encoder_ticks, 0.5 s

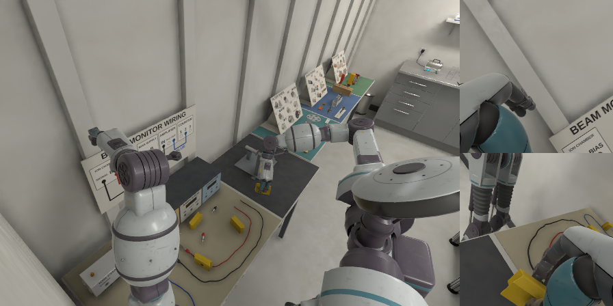R joints 68 87 -78 109 120 -68 -97, 430 -450 94, 6 0 -100, -27 96 -1, 19, tips 22 39 153, 29 78 154, 5 78 154. L joints 77 25 -17 107 38 -91 17, 766 164 610, 51 -16 -85, -81 25 -53, 119, tips 21 14 152, 30 -130 154, 6 -130 154. Torso joints 553. Base. Camera 269 527 1113, 28 -72 -64, -90 -43 9
2824,3040,1164,3291,3417,1270,942,19,22,39,153,29,78,154,5,78,154,2923,2327,1860,3268,2481,1011,2242,119,21,14,152,30,-130,154,6,-130,154,553,0,0,2048

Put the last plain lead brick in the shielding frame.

2831,3163,1120,3288,3468,1476,1143,4,26,73,139,29,59,147,6,66,149,2922,2328,1860,3269,2481,1011,2242,119,21,13,152,30,-130,154,6,-130,154,553,0,0,2048
